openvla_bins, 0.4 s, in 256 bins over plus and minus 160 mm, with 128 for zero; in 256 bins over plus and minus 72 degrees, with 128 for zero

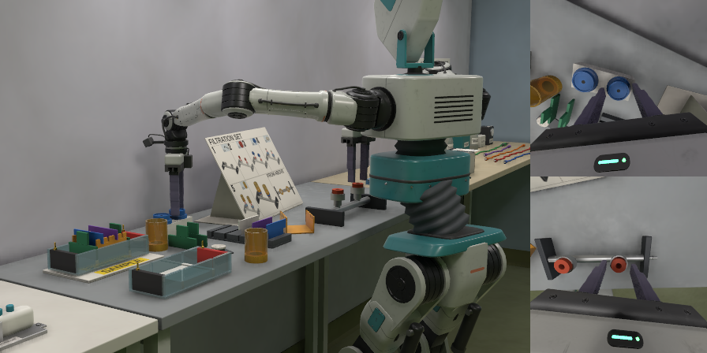R 306 4 2467, 0 99 15, 68 -11 72, 56. L -256 94 2177, 0 99 15, 5 -15 99, 64. Base. Camera 1281, 0 -99 -15

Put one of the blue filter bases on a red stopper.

128 128 128 128 128 128 112 128 127 128 128 128 128 12 128 128 128
